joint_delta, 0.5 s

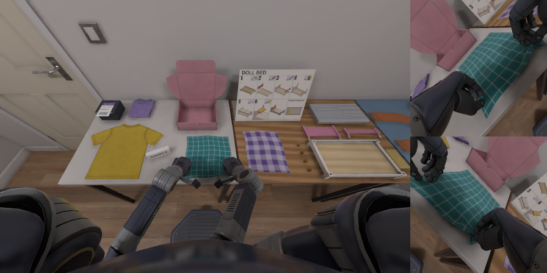R joints 73 -48 -43 110 3 -50 -63, 355 -110 794, 2 0 -100, 97 25 2, 0, tips 15 46 121, 21 56 124, 4 57 124, -12 55 122, -28 57 109. L joints -28 -20 3 109 -7 -52 13, 355 91 795, 2 0 -100, -96 26 -2, 6, tips 15 -37 124, 21 -58 125, 4 -59 125, -12 -58 122, -28 -60 109. Torso joints 637. Base. Head 0 56. Camera 102 1 1486, 56 0 -83, 0 -100 0

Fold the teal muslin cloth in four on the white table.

R500500500500500500500503t500494503i500501501m500502501r500499500l500498500 L499511492513493475506520t500511501i500490500m500491500r500490500l500491500 B500500500
